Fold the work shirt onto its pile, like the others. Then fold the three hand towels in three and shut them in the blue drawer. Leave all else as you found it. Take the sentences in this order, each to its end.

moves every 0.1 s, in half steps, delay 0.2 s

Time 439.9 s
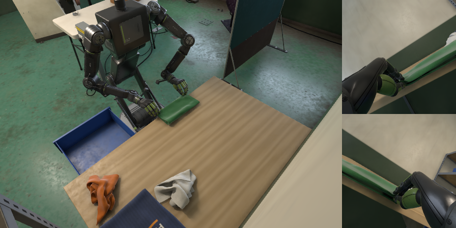C549 R464755479564557448539418458000t516538624i522552626m505550626r487547621l472549609e352725527 L507755519547557432461582542000t516464624i521448626m502450627r488453621l472451609e519703605

R489500512 L489500512
R492498509499500499500 L492498509
L495498506499500499500
R499498501499500499500
hold
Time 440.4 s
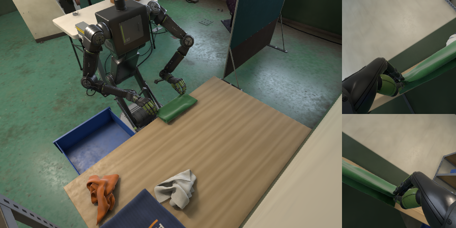C549 R461755482566554447537416460000t516538624i522552626m505550626r487547621l472549609e349724528 L504755522548554431463584540000t516464624i521448626m502450627r488453621l472451609e518704605

hold
R499498501
hold
L500498500
hold
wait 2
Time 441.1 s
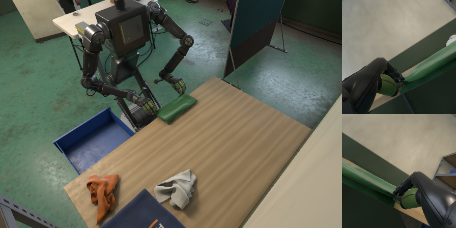C549 R461755482566553447537416461000t516538624i522552626m505550626r487547621l472549609e349724527 L504755522548553430463584539000t516464624i521448626m502450627r488453621l472451609e518705605

R499500501499500499500t503529486i497483492m500494496r500504501l499503501 L499500501497500497500t502471488i498518492m503508495r499496501l499497501
R499502501496500496500t501507496i499503500m499511500r499514502l497515503 L497502500496500496500t500494497i500496500m501490500r498484503l496487503
R497502503494500495500t500479501i500526501m499527501r499536502l499529502 L497504503494500495500t499519501i500475501m500474501r498469502l499469502
R497504503494500495500t500467501i500531500m500530501r500531500l501529500 L499504504494500495500t499530501i500472500m500468499r500469500l501470501
R497504503494500492500t500466501i499527499m500521500r501519499l503524497 L496504504493500493500t499533501i499474499m501474498l503478498
R496504504494500492500t500483499i499515498m500513499r502509498 L496504504493500493500t500517499i500485497r502491498l502488497
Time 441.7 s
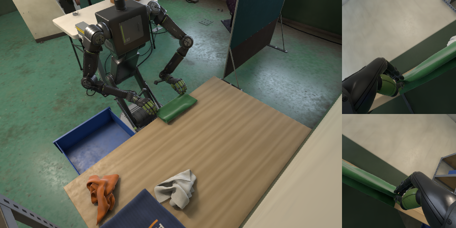C549 R461756483567551446535414463007t515538623i521559627m504561626r486562624l469564612e350724527 L504756522549550429466586537009t516464623i521441627m503439627r486438624l469437612e516706605

R497504503493500493500i500505499m500507499r501506499l501507498 L496504504493502493500t500505499i500493499r501494499l502495498e485518508
R499504504493498493500m500504499 L497504503493502493500t500499500m500499500
R499504504491498492500 L499504504493500493500t500499500
R496504504491500492500t500501500 L497504503490500493500l499496499
R499504504493500493500 L496504502490500493500e482518502
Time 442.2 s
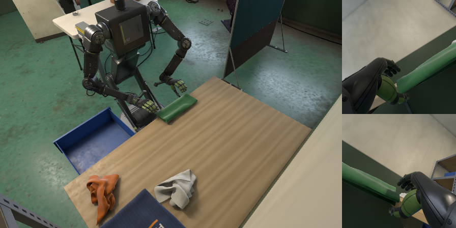C549 R461757483570542443529410468064t515507624i521586626m504586626r488586622l472588609e352724525 L503757523552542426471590532065t515493624i521413626m504413625r488415622l473416611e513709606

R499506504493498493500 L494504500493502493500l499496499
R500506506493498493500 L496506502493502493500l499496499e482516505
R502504504494500495500 L497506500493500493500
R502506504494500495500 L497506500494500495500l500499500
R503508503494500495500 L497506497494500495500
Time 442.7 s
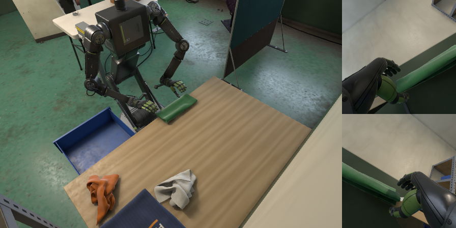C549 R460758484574533441523406476064t515508624i521586626m504586625r488587622l472588609e356725524 L503758523553533422477594524064t515493624i521413626m504413626r488414622l472412609e509713606

R506506500496498496500 L498506496496500496500
R507504498496498496500 L501504493497500497500
R507502498 L503504491497502497500
R508502500 L503504491
R508502497 L503500491
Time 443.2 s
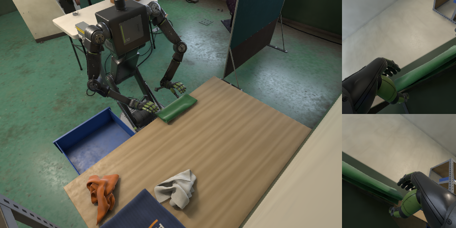C549 R462760484575527440519404480064t515508624i521586626m504586625r488587622l472588609e360727523 L502760521555527421481596520064t515493624i521413626m504413626r488414622l472411609e505716604

R511500494 L505498491
R512498490 L508498488
R512498490 L509498487
R512498490 L511498485
R512498490 L511498488
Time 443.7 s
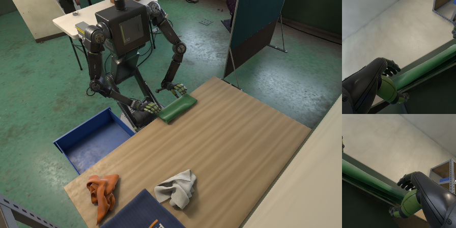C549 R465761482576526440518404481064t515508624i521586626m504586625r488587622l472588609e364727522 L504761518554526420482596519064t515493624i521413626m504413626r488414622l472411609e504716602

R511498491 L510498490
R507496493 L507498493
R503496497
R500498500501500499500 L500498500
hold
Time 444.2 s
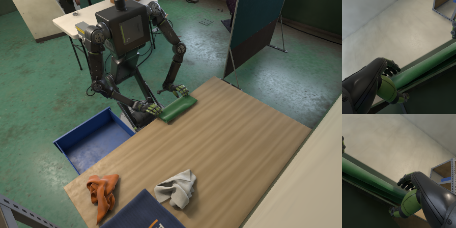C549 R468761479576527440518404481064t515508624i521586626m504586625r488587622l472588609e367727521 L507761515554526420482596519064t515493624i521413626m504413626r488414622l472411609e504716600

R499498501500500500500
Rt500506500i500496500m500495500r500496500l500494500 Lt500495500i500503500m500505500r500505500l500504500
R499496501 L499496501
Ri500496500m500495500r500495500l500495500 L499494501500502503500t500495500i500503500m500505500l500504500
R499496501t500504500i500495500m500495500r500495500l500495500 L499494501t500496500i500504500m500505500r500505500l500504500
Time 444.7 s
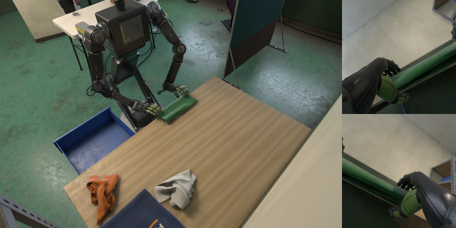C549 R468761479576527440518404480059t515510624i521584626m504584625r488585622l472585609e367727521 L507761515554526420482596519060t515491624i521415626m504416626r488416622l473414610e503716600

R499494501t500504500m500495500r500495500l500494500 L497494503500500500500t500496500m500505500r500505500l500504500
Rt500504500i500495500m500495500r500495500 Lt500496500i500504500m500506500r500505500l500504500
R497496503t500504500i500495500m500495500r500495500l500495500 L500496503t500496500i500505500m500506500r500505500l500504500
R497496503t500504500i500494500m500495500r500494500l500495500 L500496503t500496500i500505500m500506500r500506500l500504500
R497496503t500504500i500494500m500495500r500494500l500494500 Lt500496500i500505500m500506500r500506500l500504500
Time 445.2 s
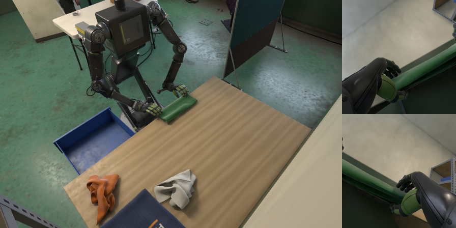C549 R468760479576527440518404480045t515517624i521578626m504576625r488577622l472577609e366727521 L506760515553527420481596520047t515484624i521420626m504424626r488423622l472420609e505715601

R497496503t500504500i500494500m500495500r500494500l500495500 L497496503t500496500i500506500m500506500r500506500l500504500
Rt500504500i500494500m500495500r500494500l500495500 L497494503t500496500i500506500m500506500r500506500l500504500
R499494501t500504500i500494500m500495500r500494500l500495500 Lt500496500i500507500m500506500r500506500l500504500
Rt500504500i500493500m500495500r500494500l500495500 L499496501t500496500i500507500m500506500r500506500l500504500
R497496503t500504500i500493500m500495500r500494500l500495500 L497496503t500495500i500507499m500506499r500506499l500505500
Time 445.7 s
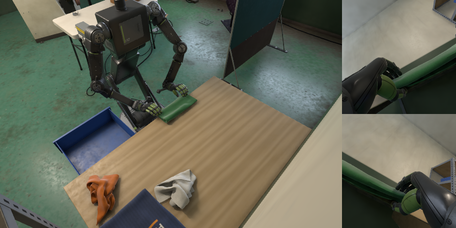C549 R468759479576527440518404480031t515522624i521568626m504569625r488568622l472569609e366727521 L506759515554527420481596520033t515479624i521429626m504433626r488433622l472426609e505715601

R499496504t500505500i500493500m500495500r500494499l500495500 Lt500495500i500507499m500507499r500507499l500505500
Rt499505500i500493499m500495500r500494499l500495500 L497496503t500495500i500506500m500507499r500506499l500505500
R499496501t499505500i500492499m500495500r500494500l500495500 L497496503t499495500r500505500l500506500
R497496503t500505500i500493499m500494500r500495500l501495500 L499496504t499495500i500505500m500506499r500506500l500506500
R497496503499500501500t500506500i500493500m500494500r500495500l501495500 Lt500494499i500507499m500507499r500506500l500506500
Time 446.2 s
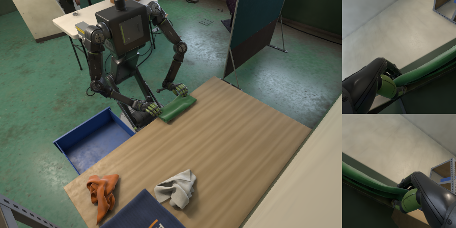C549 R468759480576526440518404480017t515528625i521559626m504562626r488559622l472561609e365727521 L506758515553527420481596519019t516473625i521438626m504440626r487440622l472433609e506715601

R497496503t500506499i500492499m500494499r500494500l500495500 L497498503t500493499i500507499r500507499l500506500
Rt500507500i499496499m500493499r500494500l500495500 L497498503t500493499i500506499m500507499r500508499l500506500
R499496501t500503499m500493499r500494499l500495500 L499498504i500506500m500502499r500508499l501506500
Rt501503499m500493499r500494499l500495500 Lt500498500i500507500r501508499l501506500
Rm500492499 L500500503t500498499i500508498r501503498l500506500
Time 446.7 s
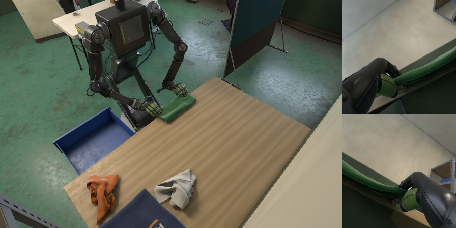C549 R467758480576526440518404481010t514531625i521556627m504556627r487552623l472553609e364727521 L506757516554526420482596519011t515470625i521444626m504444627r487445623l472443610e506714602

R499500501t501511498i500493498m501496498 Lt500494499i500505499m500503499r501505498l500505500
Rt502524493i499487495m501493496 Lt501480494i499510496m500507497r501506497
Rt504535486i499480492m501490494 Lt503467488i498515493m501510496
Rt505537483i498478490m501488493 Lt505460482i498520490m501511494r502507497
hold
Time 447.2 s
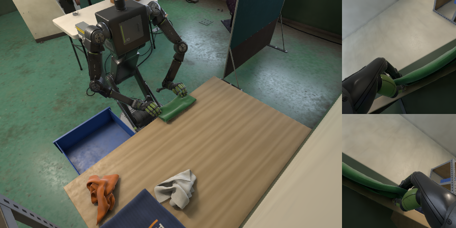C549 R467757480576526440518404481006t514534625i520555626m504554627r487549622l472549609e364727521 L506757516553526420482596519008t515470625i521449626m504445626r487448623l472451610e506714602

Rm502487494 Li500520491m501510495
hold
Rm501486493 Lt505465484i499522490
Rt505535483 Lm500512495
R499500501 Lt504464483
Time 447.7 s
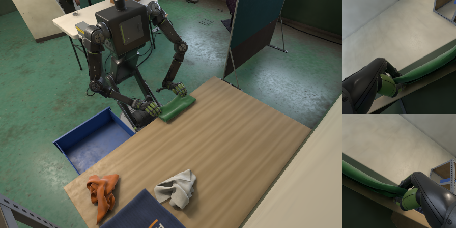C549 R467757480576526440518404481004t515535624i523554626m504554627r487548622l472549609e364727521 L506757516554526420482596519005t515466624i520447626m505446626r488449623l472451610e506714602

R499494501i497478490 L501498501503500503500i498522490
R500488500503498503500 L501490501504500504500
R500478500506498503500e479496505 L501480501504498504500
R500470500507500504500 L501472501506498505500
R500464500509502508500 L503466500509500508500i497523490
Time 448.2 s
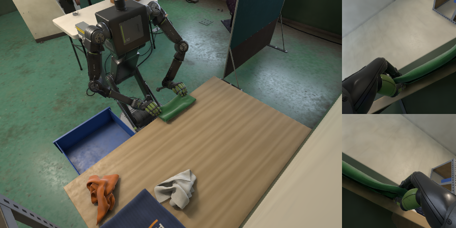C549 R467756480576528441520404480003t514535624i520554626m501553627r487548622l472549609e363726520 L506756516553529420480596521005t515466625i521447626m504446626r488450622l472451610e508713603

R500462497512500511500 L504464498512500511500
R503462494513500512500 L506462497513500512500t504463483
R507462493515500514500 L505462494515500514500m501511495
R508462491515500514500 L508460491515500514500
R508462491515500514500 L508460491515500514500e530466506
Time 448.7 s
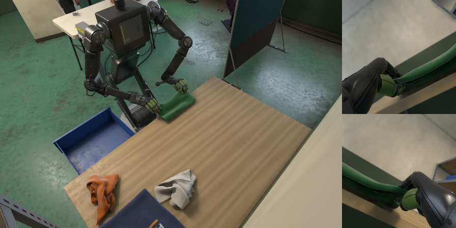C549 R468747479572541444528409470003t514535624i520554626m501553626r487548622l472549609e355725523 L507748515550541424471591531005t515467625i522449626m504447626r488452621l472451610e515707607

R508464491516502515500 L510462493515500514500t504461482m500511494
R505462491515502514500 L510462493515500514500
R504462493513500512500 L507462493513500512500
R507462493512500511500t506536483i499478490 L505462494512500511500
R507462493512500511500 L507462493512500511500
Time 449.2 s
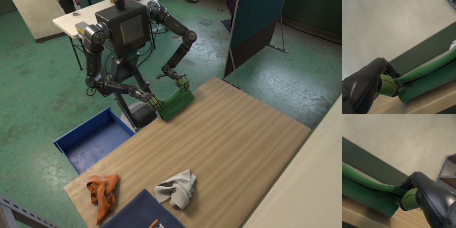C549 R470738477566557451539418457003t514535624i520554626m501553626r487547622l472549609e355727532 L509738513544558431460581543004t515468625i522449626m505448626r488453621l472451610e523699609

R505464494513500512500 L507462493512500511500e520468499
R505464494513500512500 L505462494512500511500m500511495
R505466494512500511500 L505462494512500511500
R504466496512498511500 L504464496510502510500
R503468497510498510500 L503468497509502508500i497521490
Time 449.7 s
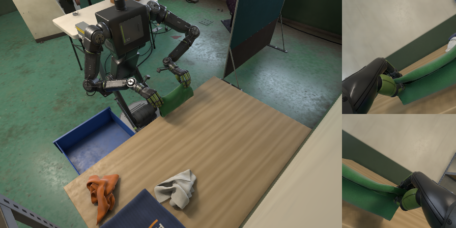C549 R472729475560568458547428449003t514535624i522554626m501553626r487547622l472549609e356724519 L511729511537569438452571551004t515468625i522449626m505448626r488453621l472451610e528691610

R503474497509500508500 L503474497507500507500
R501482499506500505500 L501480499506500505500
R500488500503500503500 L500488500504500504500
hold
Li498521490
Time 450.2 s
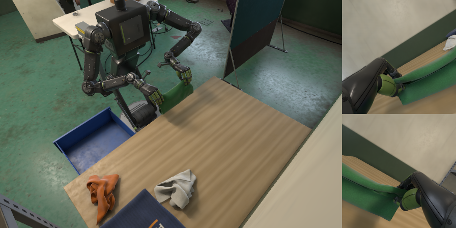C549 R473723474555575464552435444003t514535625i522553626m501552626r487547622l472549609e358720508 L512723510532576443448564556004t515468625i521450626m504448626r488453621l472451610e531686610

hold
hold
hold
hold
hold
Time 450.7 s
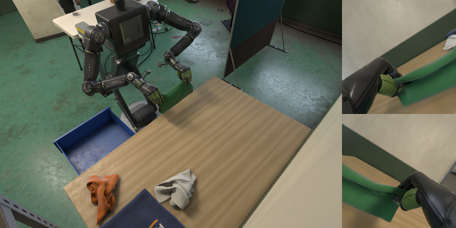C549 R473723474555576464552436444003t514535625i522553626m501552626r487547622l472549609e358720507 L512723510532576444447563557004t515468625i521450626m504448626r488453621l472451610e531685610

hold
hold
hold
hold
B499498500
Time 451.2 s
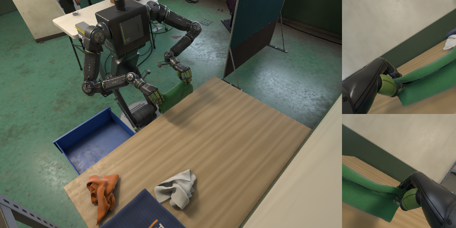C549 R473723474555576464552436444003t514535625i522553626m501552626r487547622l472549609e358720507 L512723510532576444447563557004t515468625i521450626m504448626r488453621l472451610e531685610

B498493500
B496485500
B494478500
R491498497500500500500 B492471500
B491464500
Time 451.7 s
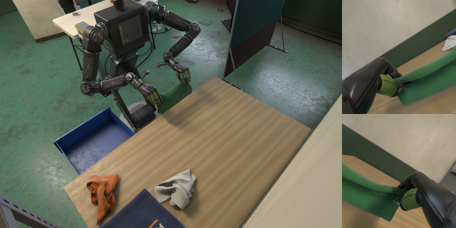C549 R470723473555576464552436444003t514535625i522553626m501552626r487547622l472549609e355720506 L508723508531576444447563557004t515468625i521450626m504448626r488453621l472451610e528685608

R496498499 B489458500
B488452500
B487447500
B485443500
B484440500
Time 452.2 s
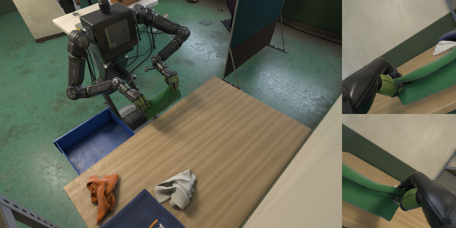C549 R449723462554576464552436444003t514535625i522553626m501552626r487547622l472549609e337719496 L488723497532576444447563557004t515468625i521450626m504448626r488453621l472451610e510685598

B484437500
B483435500
B483434500
B483433500
B483433500
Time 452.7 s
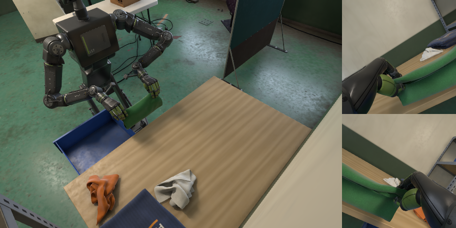C549 R419723445554576464552436444003t514535625i522553626m501552626r487547622l472549609e307719480 L457723481532576444447563557004t515468625i521450626m504448626r488453621l472451610e480685583

B483435500
B483438500
B484441500
B486444500
B487448500
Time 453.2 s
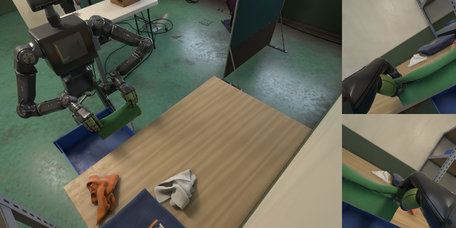C549 R386723428555576464552436444003t514535625i522553626m501552626r487547622l472549609e275719463 L425723464532576444448563557004t515468625i521450626m504448626r488453621l472451610e448685565

B488454500
B489460500
B491466501
B493473501
B495480500
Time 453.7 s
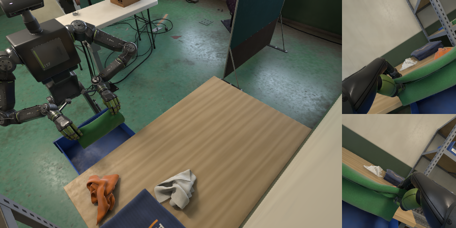C549 R363723415555576464552436444003t514535625i522553626m501552626r487547622l472549609e251719450 L402723451532576444448563557004t515468625i521450626m504448626r488453621l472451610e423685552

B497487500
hold
hold
hold
hold
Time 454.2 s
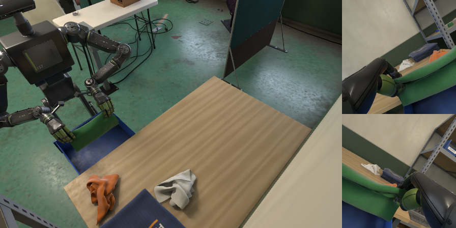C549 R356723412555576464552436444003t514535625i522553626m501552626r487547622l472549609e242720445 L395723448532576444447563557004t515468625i521450626m504448626r488453621l472451610e415685548

hold
hold
hold
hold
hold
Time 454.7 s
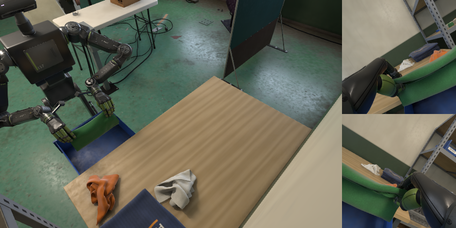C549 R357723412555576464552436444003t514535625i522553626m501552626r487547622l472549609e242719445 L395723448532576444447563557004t515468625i521450626m504448626r488453621l472451610e415685548

hold
R501504499 L501504499
R503512497501500501500 L503512497501500501500
R505520494503500503500 L505520494
R508526491503500503500 L508526491503500503500
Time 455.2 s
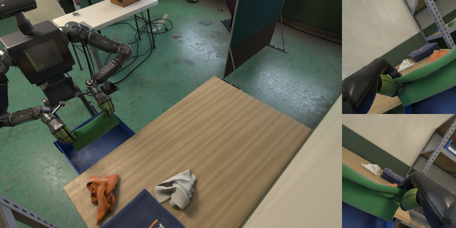C549 R357723412555576464552436444003t514535625i522553626m501552626r487547622l472549609e242720445 L396724448532577444447563557004t515468625i521450626m504448626r488453621l472451610e415686548

R510532490503502503500 L510530490503500503500
R510534490502502504500 L511532491503500503500
R510534490503500506500 L511534491503500503500e495506490
R510534490504500504500 L510534490503500503500e495504487
R508534488504502504500m504488494 L508534491504500501500
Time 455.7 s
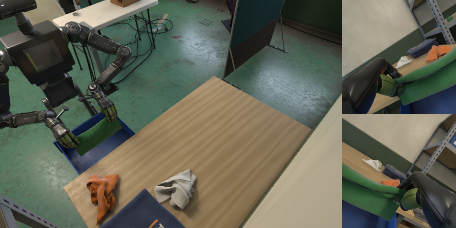C549 R360732409552578465554439442003t514535625i522553626m501552626r487547622l472549609e245721446 L398732445530579446446561558004t515468625i521450626m504449626r488453621l472451610e413688547

R508534491 L508534491506500503500
R508534491503500503500 L508534491504500504500
R507536490503500506500m501487494 L508534491504500504500
R508536491503500506500 L511534491504498504500
R508536491504500504500e515502492 L511534491504498504500e494506483
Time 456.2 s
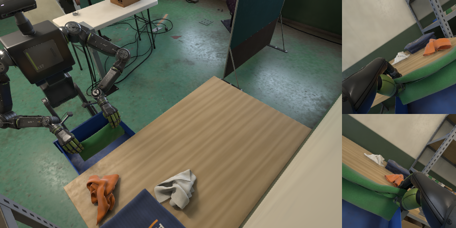C549 R363742406549581468556443440003t515535625i522553626m505553626r487547622l472549609e248722447 L401742442528581449444557560004t515468625i521450626m504449626r488453621l472451610e412690544

R508534491504500504500 L508536491504500504500
R507534490504500504500 L507536493504500501500
R507536493504500504500 L505534494506500503500
R504536496504500504500 L504534496504500504500
R503536497502502504500 L506536497503500503500
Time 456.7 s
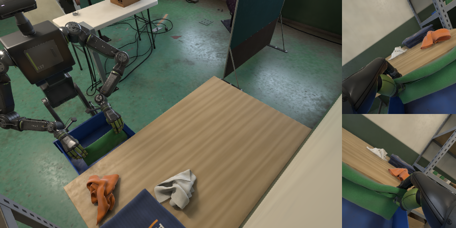C549 R365753403545584471558448438003t516534625i522553626m506552626r487547622l472549609e252723446 L403753439526584453442553562004t515468625i521450626m504449625r488453621l472451610e409693541

R501536499502502504500 L501536499504500501500e488510486
R500534500 L500534500504500501500e490510485
R499530499503500503500 L500532500e490510490
R499526499 L499528501503500503500
R500516500 L499516501
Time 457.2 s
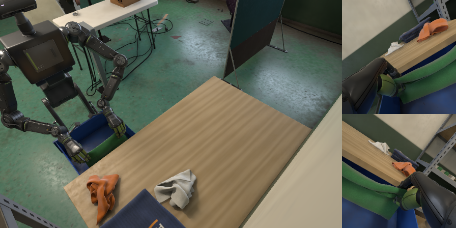C549 R366763403542586473559451436003t516534625i522553626m506552626r487547622l472549609e256724449 L404763438524586456441549564004t515469625i521450626m504449625r488453621l472451610e406696538

R499510501 L500506503
hold
R499498501
hold
R499498501 L500500500
R499502501500500503500 L500504500
R499508501 L499508501503498500500
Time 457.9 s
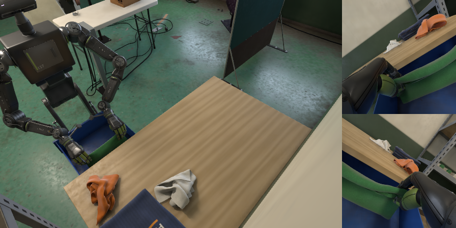C549 R366767402542587473559452436003t516534625i522553626m506552626r487547622l472549609e257725450 L404766438523587457440548564004t515469625i521450626m504449625r488453621l472451610e405698537

R496512502503500503500 L497512503
R493516504503500503500 L496516504503500503500
R492516506503500503500 L495518509503500503500
R490516510503500503500 L492516512503500503500
R488516513503500503500 L488516513503500503500
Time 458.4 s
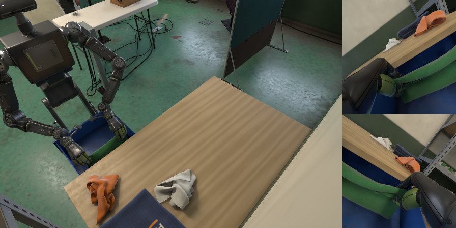C549 R365770403540588474561454435003t516534625i522553626m506552626r487547622l472549609e258725450 L404770438523588458440546565004t515469625i521450626m504449625r488453621l472451610e404700536

R485514516503500503500 L486514517503500503500
R485514516503500503500 L484514517503500503500
R485514516503500503500e492500500 L485514516503500503500
R485514516503500503500 L486514515503500503500
R483514515504500504500 L486514515504500504500e499500499
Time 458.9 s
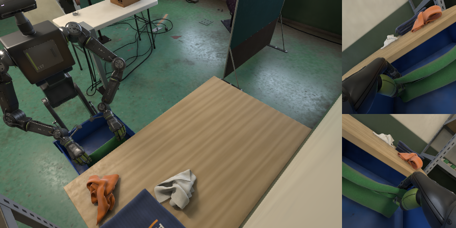C549 R362774406538590477562457434003t516534625i522553626m506552626r487547622l472549609e256726453 L401775442521590460439543566004t515469625i521450626m504449625r488453621l472451610e402702538

R486514515 L486514517e499500499
R486514515502500504500 L486512515503500503500
R486512515503500503500 L485512516504500504500
R486510515503500503500 L489510514
R489508512503500503500 L492508512503500503500
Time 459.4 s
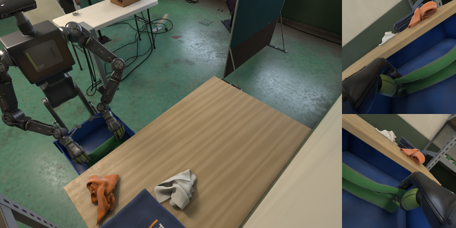C549 R359779410535591479563461433003t516534625i522553626m506552626r487547622l472549609e254726454 L397779446518591463437540567004t515469625i521450626m504449625r488453621l472451610e401703538

R492506509 L493506507
R494502503501500501500 L496502504
L497498503
hold
hold
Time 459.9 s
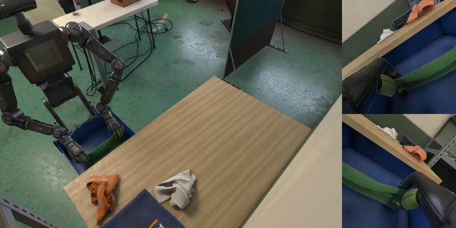C549 R356781413533592481563463432003t516534625i522553626m506552626r487547622l472549609e252726455 L395781448516592465437537568004t515469625i521450626m504449625r488453621l472451610e401704539

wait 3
R497500503 L497500503
R495502506 L495502506
R493502507501500501500 L495504509501500501500
R493502507 L495504509
R492504509501500501500 L493504507501500501500
R492506509501500501500 L493504507
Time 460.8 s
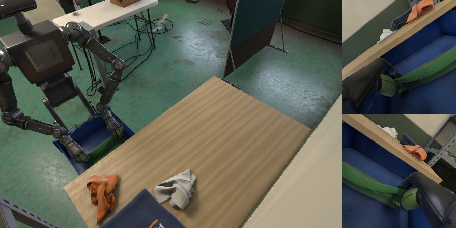C549 R356782413533593481563464432003t516534625i522553626m506552626r487547622l472549609e251726456 L394782449516592465437537568004t515469625i521450626m504449625r488453621l472451610e401704540

R493506507501500501500 L493504507501500501500
R495506506 L493506507
R493506507501500501500 L493506507501500501500
R493506507 L493506507503500503500
R493506507501500501500 L493506507
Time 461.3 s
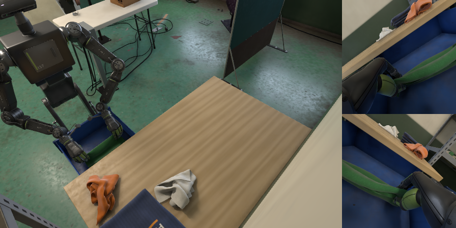C549 R354784415532593482564465431003t516534625i522553626m506552626r487547622l472549609e250726457 L393784451515593466436535568004t515469625i521450626m504449625r488454621l472451610e400705541

R493506507 L493506507
R495506506501500501500 L493506507501500501500
R495506506501500501500 L496506507
R495506506501500501500 L496506507
R493508504501500501500 L495506506503500500500
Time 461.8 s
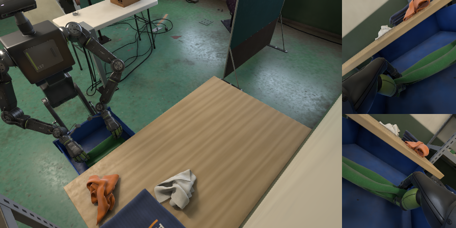C549 R353786417531594484564466431003t516534625i522553626m506552626r487547622l472549609e250727458 L391786453514594468436533569004t515469625i521450625m504449625r488454621l472451610e399706541

R493508504501500501500 L495508506
R495508506501500501500 L495508506501500501500
R495508506501500501500 L496508507
R496508504501500501500 L496508507503500503500e501498496
R496508504501500501500 L495508506e501498493
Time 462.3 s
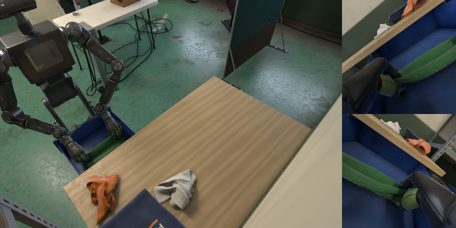C549 R351789418530594485564468430003t516534625i522553626m506552626r487547622l472549609e250727459 L390789454514594469435532569004t515469625i521450625m504449625r488454621l472451610e398707541

R496508504501500501500 L497508503501500501500
R496508504501500501500 L496508504
R496506504501500501500 L496508504501500501500
R496506504 L496506504
R497504503501500501500
